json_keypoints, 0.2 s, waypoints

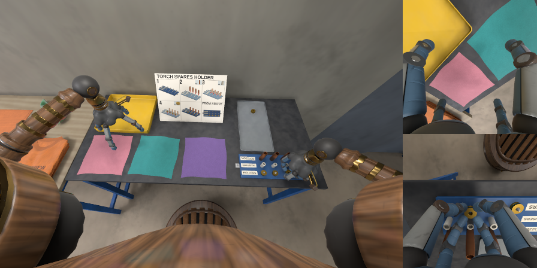R 363 -453 50, 0 0 -100, 71 71 0, 24, tips 0 -21 179, 23 0 179, 0 22 179, -20 0 179. L 528 441 168, 0 0 -100, 0 -100 0, 195, tips 0 110 179, 110 0 179, 0 -110 179, -110 0 179. Base. Camera 102 2 848, 51 2 -86, 3 -100 0
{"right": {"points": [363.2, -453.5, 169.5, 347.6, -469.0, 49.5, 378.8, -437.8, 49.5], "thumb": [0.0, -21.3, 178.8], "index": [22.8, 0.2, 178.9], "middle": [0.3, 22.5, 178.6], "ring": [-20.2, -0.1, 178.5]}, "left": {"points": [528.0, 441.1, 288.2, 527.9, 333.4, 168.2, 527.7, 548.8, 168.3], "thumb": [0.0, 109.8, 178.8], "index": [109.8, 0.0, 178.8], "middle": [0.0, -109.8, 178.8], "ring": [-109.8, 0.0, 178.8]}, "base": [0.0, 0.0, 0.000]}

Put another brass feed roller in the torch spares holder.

{"right": {"points": [363.2, -453.6, 165.9, 352.8, -463.9, 45.9, 373.4, -443.3, 45.9], "thumb": [0.0, -11.3, 173.8], "index": [7.7, 1.1, 171.5], "middle": [1.4, 8.5, 171.6], "ring": [-6.4, -1.2, 171.5]}, "left": {"points": [528.0, 441.0, 288.2, 527.9, 333.4, 168.2, 527.8, 548.8, 168.3]}, "base": [-0.1, -0.1, 0.000]}
